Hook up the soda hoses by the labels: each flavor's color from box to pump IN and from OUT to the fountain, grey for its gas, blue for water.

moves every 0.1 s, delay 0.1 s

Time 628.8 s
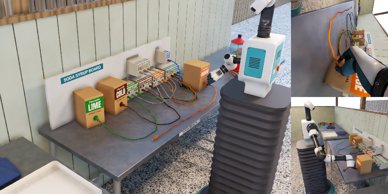C525 R621739818450577540438500422003t515535624i516560625m507545563r490543556l478542551e702675759

hold
R498498500500500500500
Rt500515495i503484494
Rt499513496i502486495
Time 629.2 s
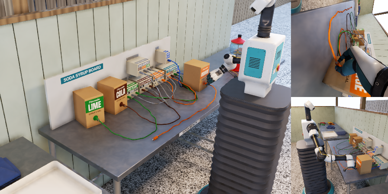C525 R620739818450577540438500422003t515535624i516560625m507545563r490543556l478542551e702675759

Rt500516494i503483493
Rt500521492i503479491
R498498501500499500500t501524491i504476490
R497498503500497500500t501526489i505474488
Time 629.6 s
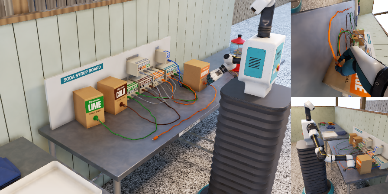C525 R620739818450577540438500422002t515535624i516560625m507545563r490543556l478542551e701675759

R495498504500497500500t501527488i505473487
R494498503500497500500t501527488
R492497503
R492498503500498501500
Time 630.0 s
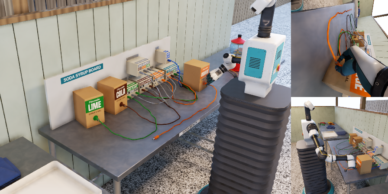C525 R620739819449577538441500419002t515536624i517560625m507545563r490543556l478542551e698676760

R494499502
hold
R495498501501500500500
hold
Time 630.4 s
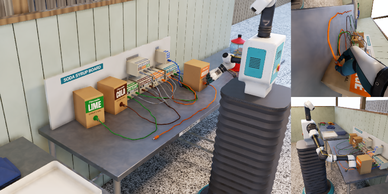C525 R619739820448577537442500419002t516536624i517560625m507545563r490543556l478542551e697676760

hold
R498500500
R500501499
hold
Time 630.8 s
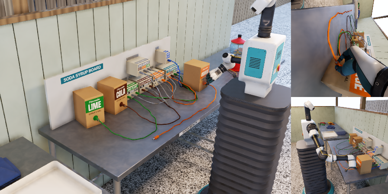C525 R619739820448577537442500419002t516536624i517560625m507545563r490543556l478542551e697676760

hold
hold
R499498499
hold
hold
